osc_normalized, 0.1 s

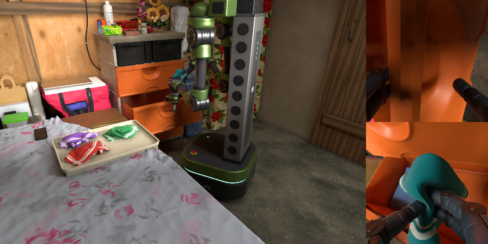R 443 -264 707, 71 19 -68, -4 -95 -31, 2, tips 0 -9 143, 12 8 148, -12 11 146. L 444 -29 505, 59 -34 -74, -64 37 -68, 68, tips 0 43 146, 12 -42 147, -12 -42 147. Base. Camera -500 1521 1192, 43 -80 -41, -88 -47 0

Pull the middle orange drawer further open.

[0.000, 0.000, 0.000, 0.000, 0.000, 0.000, 1.00, 0.000, 0.000, 0.000, 0.000, 0.000, 0.000, 0.000, 0.000, 0.000, -0.015, 0.008, 0.002, 0.000, 0.000, 0.000, -0.03, 0.000, 0.000, 0.000, 0.000, 0.000, 0.000, 0.000, 0.000, 0.000, 0.000, 0.000, 0.000]
